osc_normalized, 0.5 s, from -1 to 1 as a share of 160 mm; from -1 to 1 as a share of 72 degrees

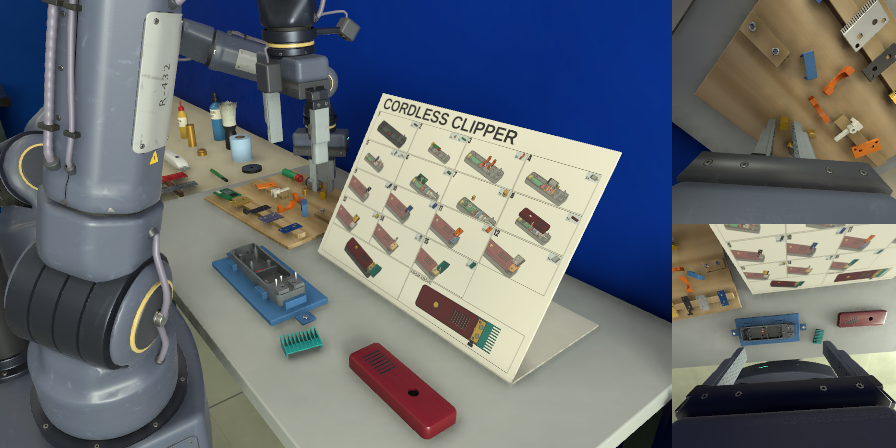R 375 -42 245, 0 0 -100, 0 -100 0, 110. L 594 236 39, 0 0 -100, -70 71 0, 23. Base. Camera 17 -665 469, 50 74 -44, 82 -57 -3

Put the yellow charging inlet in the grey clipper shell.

[0.000, 0.000, 0.000, 0.000, 0.000, 0.000, -1.00, 0.000, 0.001, -0.011, 0.003, 0.000, 0.000, 0.87, 0.000, 0.000, 0.000]
